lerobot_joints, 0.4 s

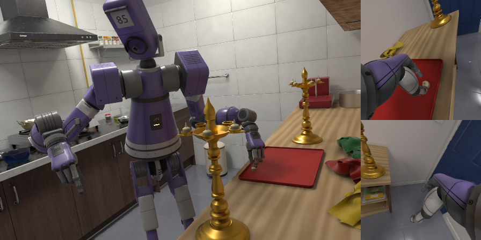R joints 5 46 26 126 61 -82 18, 381 -331 193, 0 26 -97, 100 0 0, 52, tips 15 1 125, 15 93 126, 6 43 74, -10 40 66. L joints -23 13 45 126 60 -71 -36, 214 373 43, 0 -8 -100, -99 16 -2, 17, tips 15 -24 124, 15 -69 125, 6 -43 74, -10 -40 66. Torso joints 501. Base. Camera 1231 -257 505, -94 29 -19, 32 94 -12
{"right_j1.pos": 5.3, "right_j2.pos": 45.7, "right_j3.pos": 25.6, "right_j4.pos": 126.1, "right_j5.pos": 60.9, "right_j6.pos": -81.8, "right_j7.pos": 17.7, "right_grip.pos": 54, "right_thumb_x.pos": 15.3, "right_thumb_y.pos": 1.2, "right_thumb_z.pos": 124.7, "right_index_x.pos": 15.1, "right_index_y.pos": 92.7, "right_index_z.pos": 125.8, "right_middle_x.pos": 6.3, "right_middle_y.pos": 43.3, "right_middle_z.pos": 74.2, "right_ring_x.pos": -9.9, "right_ring_y.pos": 40.2, "right_ring_z.pos": 66.0, "left_j1.pos": -23.3, "left_j2.pos": 12.5, "left_j3.pos": 44.6, "left_j4.pos": 125.9, "left_j5.pos": 60.2, "left_j6.pos": -71.1, "left_j7.pos": -35.9, "left_grip.pos": 18, "left_thumb_x.pos": 14.8, "left_thumb_y.pos": -24.1, "left_thumb_z.pos": 124.1, "left_index_x.pos": 15.5, "left_index_y.pos": -69.3, "left_index_z.pos": 125.3, "left_middle_x.pos": 6.1, "left_middle_y.pos": -43.2, "left_middle_z.pos": 74.0, "left_ring_x.pos": -9.8, "left_ring_y.pos": -40.3, "left_ring_z.pos": 65.9, "t1.pos": 501.3, "forward.pos": 0.0, "left.pos": 0.0, "turn_left.pos": 0.0}

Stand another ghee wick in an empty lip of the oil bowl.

{"right_j1.pos": 5.2, "right_j2.pos": 45.6, "right_j3.pos": 25.4, "right_j4.pos": 126.0, "right_j5.pos": 60.7, "right_j6.pos": -81.7, "right_j7.pos": 17.6, "right_grip.pos": 54, "right_thumb_x.pos": 15.3, "right_thumb_y.pos": 0.9, "right_thumb_z.pos": 124.7, "right_index_x.pos": 15.1, "right_index_y.pos": 92.4, "right_index_z.pos": 125.7, "right_middle_x.pos": 6.3, "right_middle_y.pos": 43.9, "right_middle_z.pos": 73.7, "right_ring_x.pos": -9.9, "right_ring_y.pos": 40.2, "right_ring_z.pos": 65.7, "left_j1.pos": -23.8, "left_j2.pos": 12.6, "left_j3.pos": 41.8, "left_j4.pos": 122.3, "left_j5.pos": 59.6, "left_j6.pos": -67.0, "left_j7.pos": -38.1, "left_grip.pos": 9, "left_thumb_x.pos": 14.9, "left_thumb_y.pos": -30.4, "left_thumb_z.pos": 124.1, "left_index_x.pos": 15.4, "left_index_y.pos": -62.2, "left_index_z.pos": 125.4, "left_middle_x.pos": 6.0, "left_middle_y.pos": -43.2, "left_middle_z.pos": 74.1, "left_ring_x.pos": -9.8, "left_ring_y.pos": -40.3, "left_ring_z.pos": 65.9, "t1.pos": 502.3, "forward.pos": -0.1, "left.pos": 0.1, "turn_left.pos": 0.0}
